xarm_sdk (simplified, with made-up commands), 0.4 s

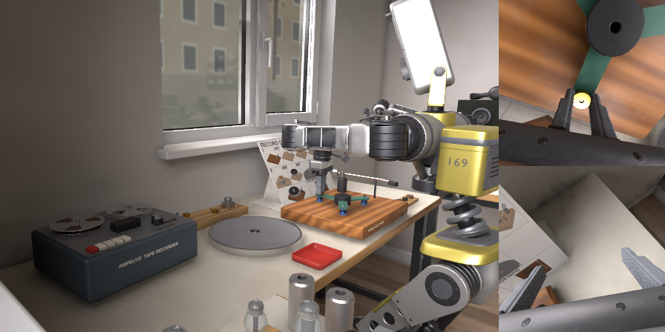R 549 -404 951, 54 -14 -83, -24 -97 0, 110. L 459 -40 814, 0 0 -100, -30 95 0, 22. Base. Camera -435 1052 1172, 76 -62 -19, -63 -77 1
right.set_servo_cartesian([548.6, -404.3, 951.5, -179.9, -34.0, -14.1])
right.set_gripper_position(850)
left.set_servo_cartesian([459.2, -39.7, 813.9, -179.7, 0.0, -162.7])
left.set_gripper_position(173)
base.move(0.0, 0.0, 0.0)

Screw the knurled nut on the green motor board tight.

right.set_servo_cartesian([548.6, -404.3, 951.5, -180.0, -34.0, -14.1])
left.set_servo_cartesian([459.6, -37.9, 812.8, -180.2, 0.3, -215.5])
left.set_gripper_position(111)
base.move(-0.1, 0.0, 0.0)
